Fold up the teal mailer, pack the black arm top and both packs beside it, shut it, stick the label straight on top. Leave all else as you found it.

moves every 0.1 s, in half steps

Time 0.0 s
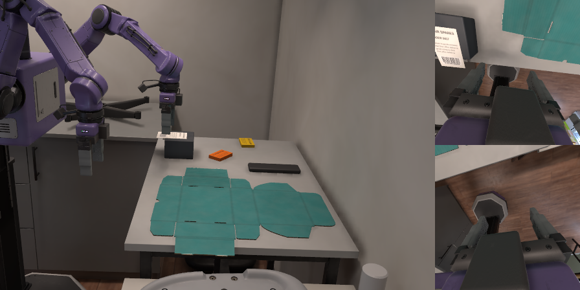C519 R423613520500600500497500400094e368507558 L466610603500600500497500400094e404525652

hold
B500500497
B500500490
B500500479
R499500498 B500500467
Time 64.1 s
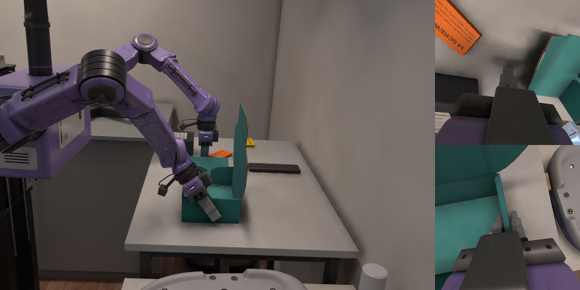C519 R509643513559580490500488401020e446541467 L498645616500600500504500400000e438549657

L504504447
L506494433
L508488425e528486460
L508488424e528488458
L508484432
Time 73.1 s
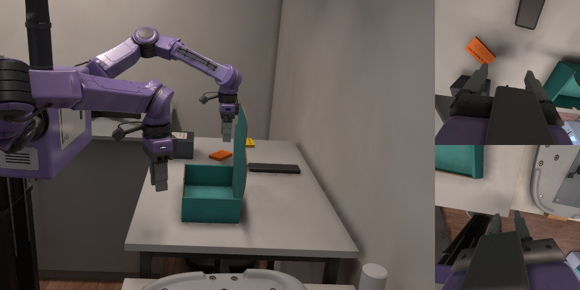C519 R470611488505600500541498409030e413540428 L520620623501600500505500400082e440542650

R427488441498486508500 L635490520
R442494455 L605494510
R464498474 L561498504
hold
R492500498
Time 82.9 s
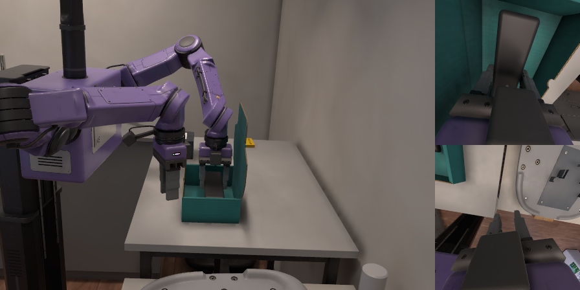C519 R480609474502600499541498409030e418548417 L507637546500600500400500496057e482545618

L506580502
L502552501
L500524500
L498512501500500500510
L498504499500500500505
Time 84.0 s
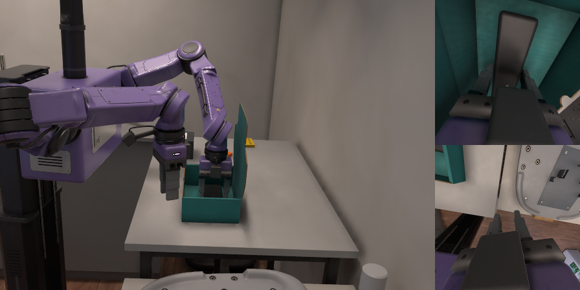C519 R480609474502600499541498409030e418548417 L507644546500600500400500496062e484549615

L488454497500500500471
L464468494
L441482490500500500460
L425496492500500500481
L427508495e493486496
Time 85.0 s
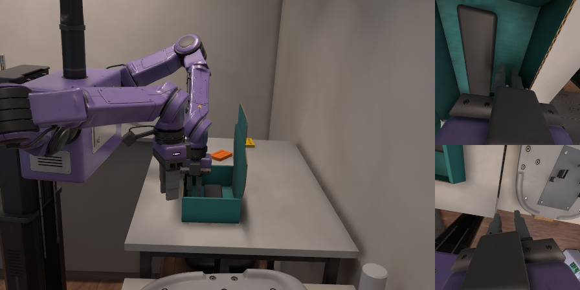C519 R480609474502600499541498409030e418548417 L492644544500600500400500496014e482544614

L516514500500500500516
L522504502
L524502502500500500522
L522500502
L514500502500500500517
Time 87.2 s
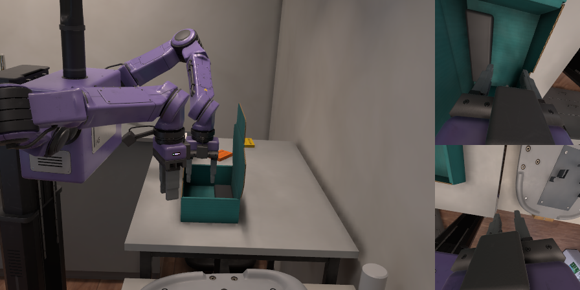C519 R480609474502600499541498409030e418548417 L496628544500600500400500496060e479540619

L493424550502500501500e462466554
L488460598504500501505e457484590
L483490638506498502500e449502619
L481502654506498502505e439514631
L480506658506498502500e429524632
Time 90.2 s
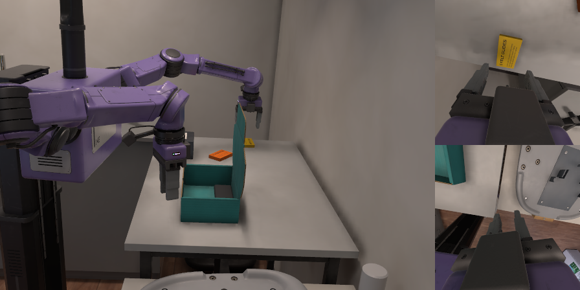C519 R480609474502600499541498409030e418548417 L541629689499599517400500492079e461562662

hold
hold
hold
L503524497
L505548491
L505580491500502500500
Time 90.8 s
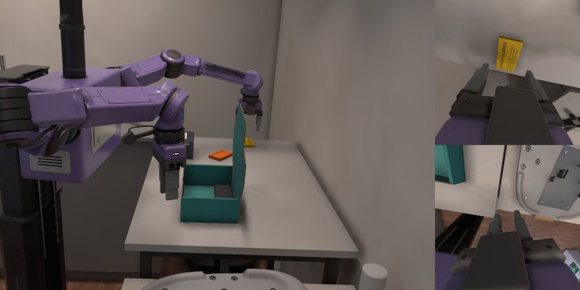C519 R480609474502600499541498409030e418548417 L541632688499598517400500492079e462562662

L506594493
L503582497
L502554499
L501526498
hold
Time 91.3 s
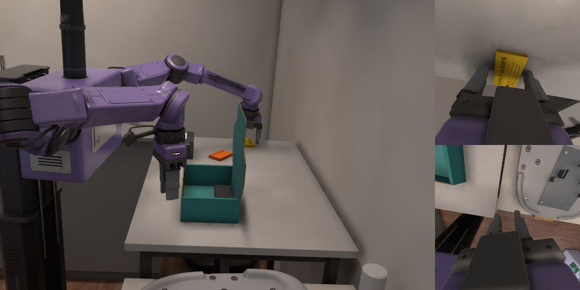C519 R480609475502600499541498409030e418548417 L542647688499599517400500493079e465567660

hold
L500502500
L500502500500500500497
hold
L500498500500500500497
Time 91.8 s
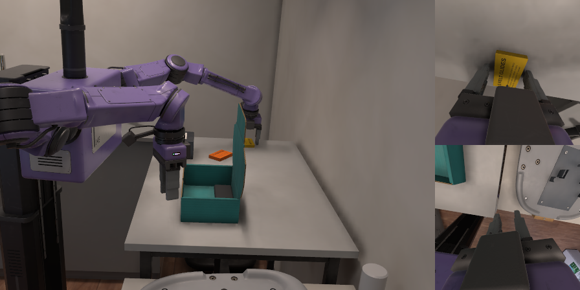C519 R480609475502600499541498409030e418548417 L542647687499599517400500493076e465567660

hold
L500498500500500500497
hold
L500500500500500500497
hold
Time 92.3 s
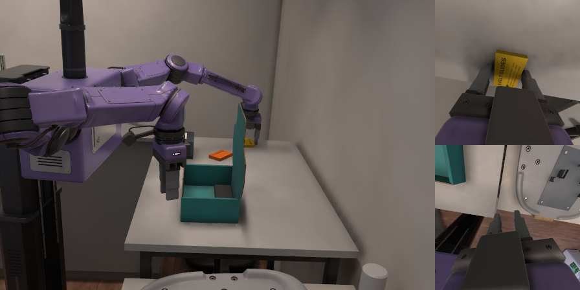C519 R480609474502600499541498409030e418548417 L542647687499599517400500493067e465567660

L500500500500500500497
hold
L500500500500500500497
hold
L498500499500500500497
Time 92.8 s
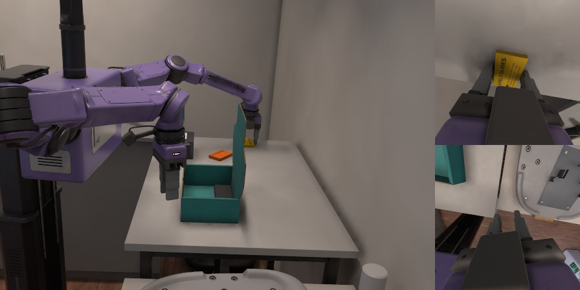C519 R480609474502600499541498409030e418548417 L542647688499599517400500493061e465567660

hold
L500500500500500500497
L500500500
L500500500500500500497
hold
L500494500500500500497
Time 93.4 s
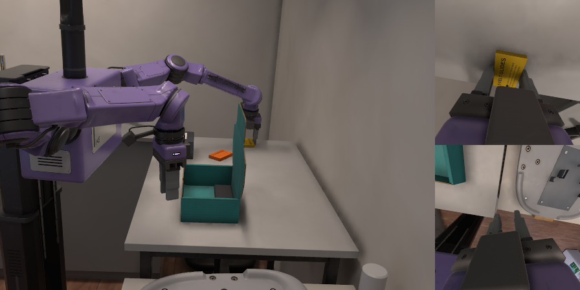C519 R480609474502600499541498409030e418548417 L542647687499599517400500493055e465567660

L500470500e490494506
L500438500500500500497e487484509
L499400498e478468511
L492378490e472458513
L479384463
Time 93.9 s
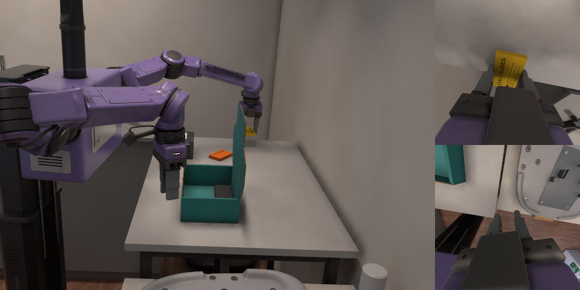C519 R480609475502600499541498409030e418548417 L542631687499599517400501493055e462563662

L461406431
L444444402
L434472385
L430492375499502502500e442506532
L429500373
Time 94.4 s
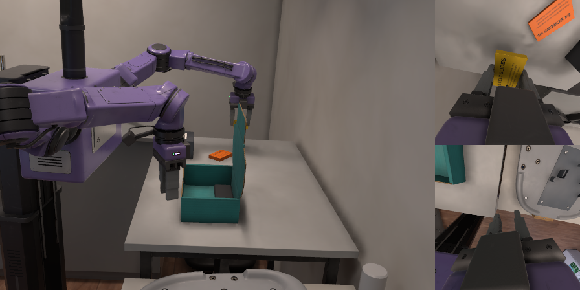C519 R480609474502600499541498409030e418548417 L530621667500598518400501493055e449558668

L428502370
L428502370
L426502370
L426502370
L426502370e499488498
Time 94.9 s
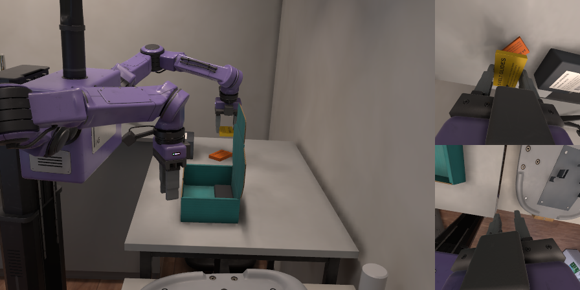C519 R480609474502600499541498409030e418548417 L516622641500598518400501494055e443559671

L426502370e508480492
L428502370499502502500e516470486
L426502370e525456476
L426502370e534448468
L428500370e541442457
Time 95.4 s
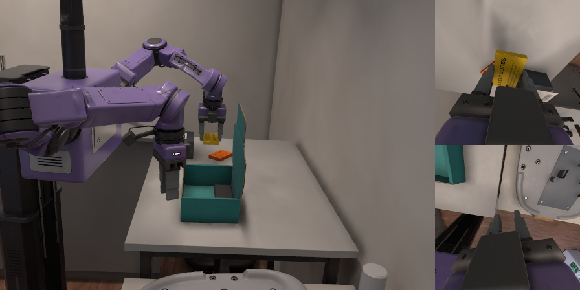C519 R480609474502600499541498409030e418548417 L501621615500598518400501495055e446553668

L433502368
L441502366
L459502360
L479500357e581440392
L496500354498502501500e585454380
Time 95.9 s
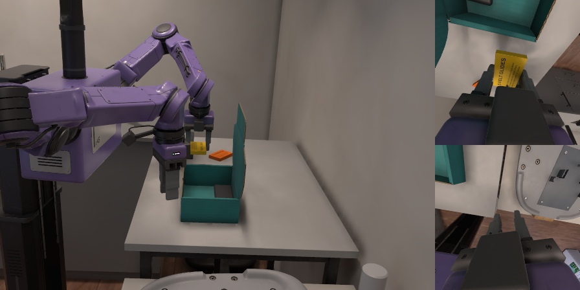C519 R480609474502600499541498409030e418548417 L492621588500598519400501495055e459538652

L508500351e580468373
L510502349e572476366
L512502350e562486365
L512502350e553494365
L514500350e543502367
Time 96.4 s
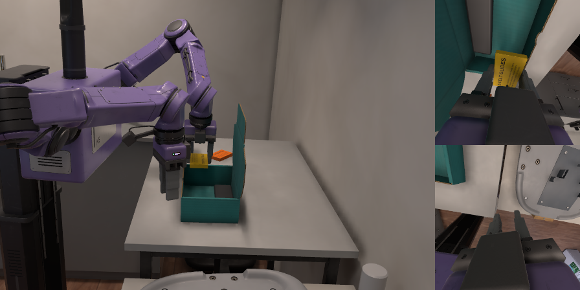C519 R480609474502600499541498409030e418548417 L494621562500598519400501496055e473533625

L514500350e534510366
L513502354e527518371
L509502376
L507502405
L503502443
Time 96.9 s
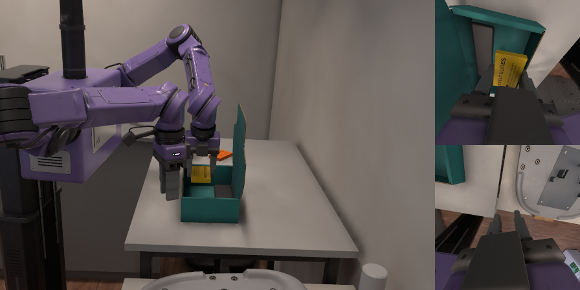C519 R480609474502600499541498409030e418548417 L497621534499598519400500496055e477535600

L502502471
hold
hold
hold
hold
L498520499
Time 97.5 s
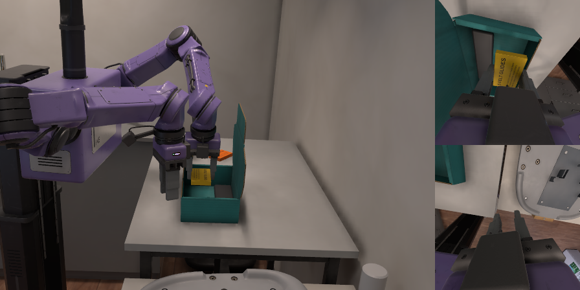C519 R480609474502600499541498409030e418548417 L497621531499598518400500496055e478536597

L498544499
L498574499
L499592498e523544484
L498602499e526552482
L498600499e526554482
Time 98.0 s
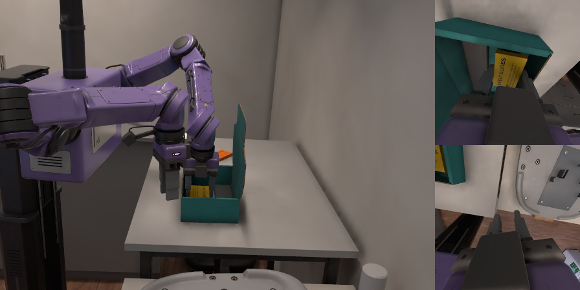C519 R480609474502600499541498409030e418548417 L496637531499598518400500496055e481542594

L498578499
L498552499
L500526500
L500510500498500499506
hold
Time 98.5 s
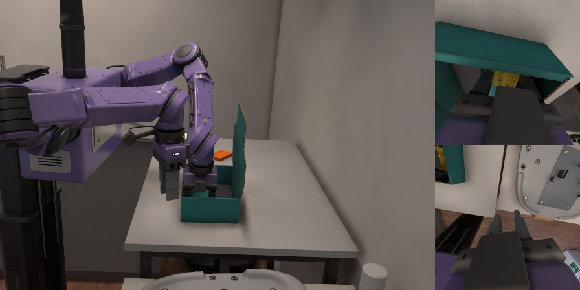C519 R480609474502600499541498409030e418548417 L496646531499598517400500496061e483548592

L500500500
hold
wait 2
L499476502
L499448502
L500416500
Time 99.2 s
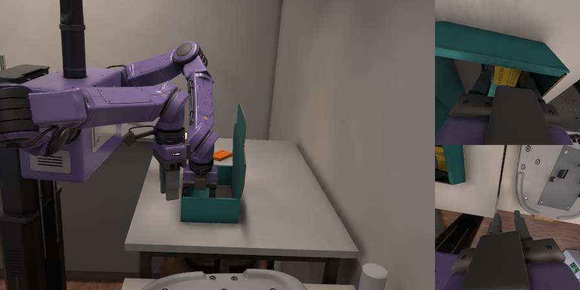C519 R480609474502600499541498409030e418548417 L496643531499599517400500496061e483546593

L500398500e478452521
L500386500e475450522
L498388506502502501503e476454529
L495418534499506502500
L491456570498512501503
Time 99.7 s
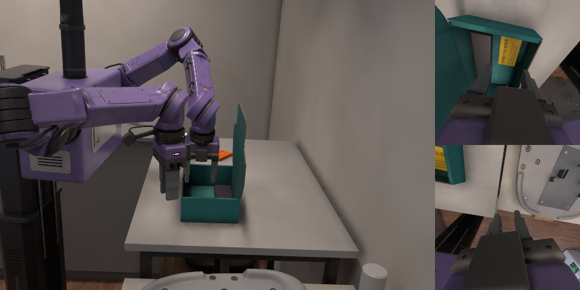C519 R480609474502600499541498409030e418548417 L496624531500599517400500496064e478536598

L488486613495520503500
L486498641495524503504e480496648
L484500657495528503500e469508666
L482500663495528503504e456522675
L482500665495528503500e439534676
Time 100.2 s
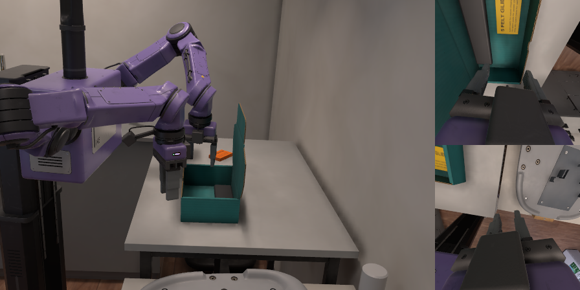C519 R480609474502600499541498409030e418548417 L494620555501599513401499511075e474535627

L480500665495528503503e423548674
L482502665495528503500e406566669
L488502665495530503500e391584657
L510502662495530503500e385598639
L532502656495530503500e393604610
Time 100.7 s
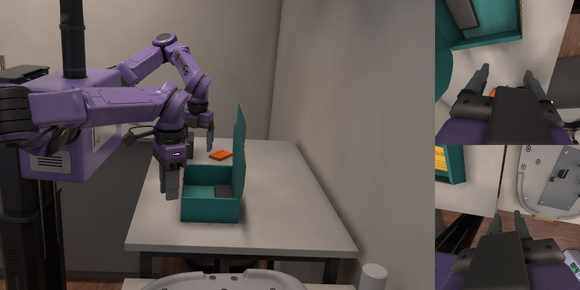C519 R480609475502600499541498409030e418548417 L492620592502600507405499532078e455549662

L558502651495528503500
L579502642495528503500
L600500629497526503500
L616498613498526501500
L634496595498522501500
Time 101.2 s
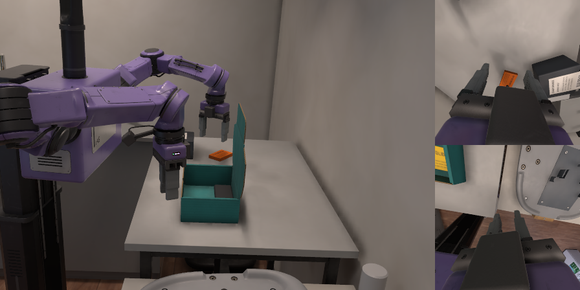C519 R480609475502600499541498409030e418548417 L505620617501600503413499549078e443563672

L646494579498520501500
L653492569498518501500e585468448
L652492560498516499500
L629494550
L600498538
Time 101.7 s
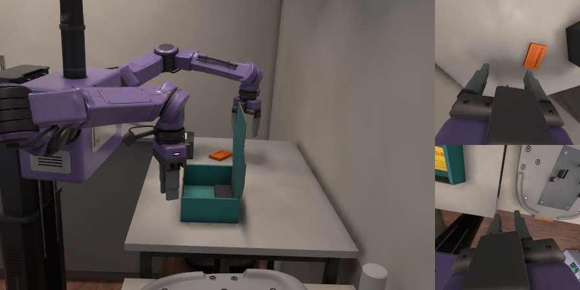C519 R480609474502600499541498409030e418548417 L534619632499600500420499560078e459557662

L560498523501502496500
hold
L512500503
L504500501
hold
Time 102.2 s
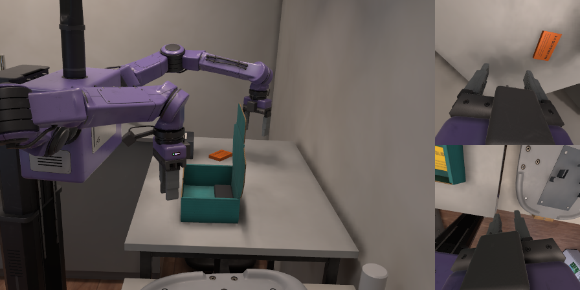C519 R480609474502600499541498409030e418548417 L544619636500600500421500561078e464557658

hold
B496500501
B484500505
B467500510
B453499515
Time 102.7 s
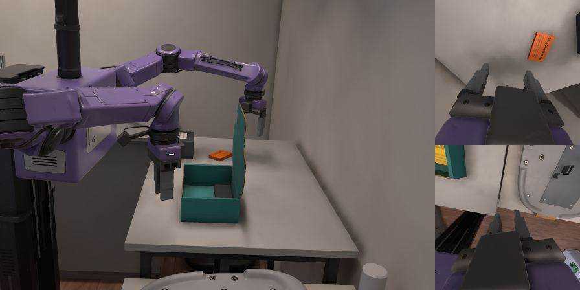C519 R474610476502600499542499409030e413548418 L537620638499600500420499560078e457557659

B448499517
B452499515
B464500510
B481500505
hold
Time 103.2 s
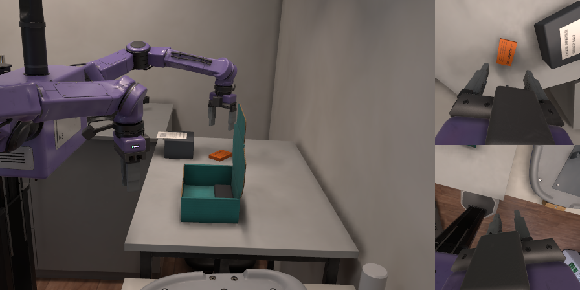C519 R456608481503600499546498411030e399548420 L513618645501600500418501557078e432557664

hold
hold
hold
hold
hold
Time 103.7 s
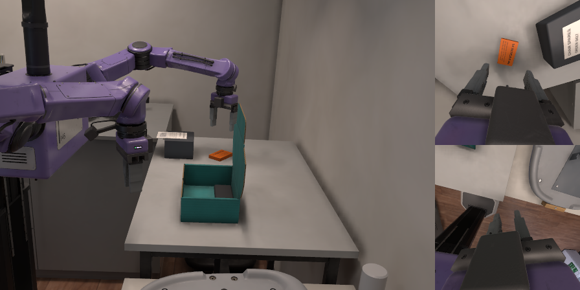C519 R458609481503600499546498411030e399548420 L514618645500600500418500557078e432557663

hold
hold
hold
hold
L497524497
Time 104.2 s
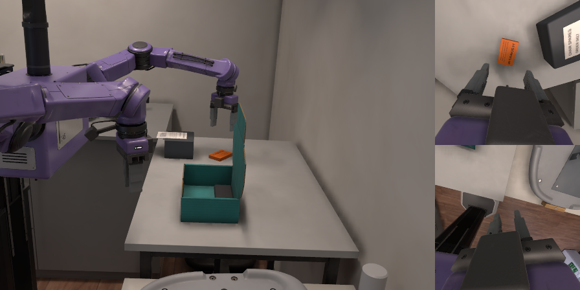C519 R458609481502600499546498411030e399548420 L514619645500600500418500557078e432557663

L496548493
L494566490
L494562492
L495540495
L497520497
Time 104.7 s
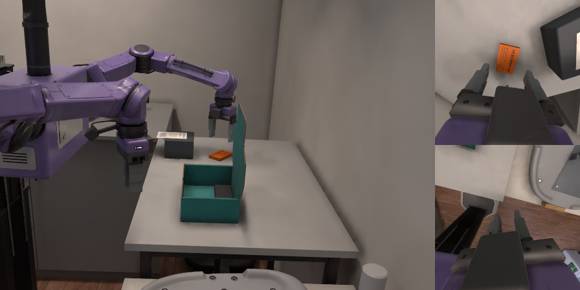C519 R458609481502600499546498411030e399548420 L513629644500600500418500557078e433559664

hold
hold
hold
L502524501500502500500
L503550503500504500500
L503582503
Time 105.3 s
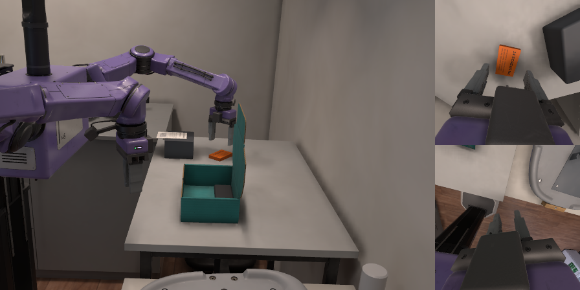C519 R458609481502600499546498411030e399548420 L513632644500600500418500558078e434560664

L503596503500504500500
L502582501e513536497
L500556500e509526498
L500526500
L500510500498500499497
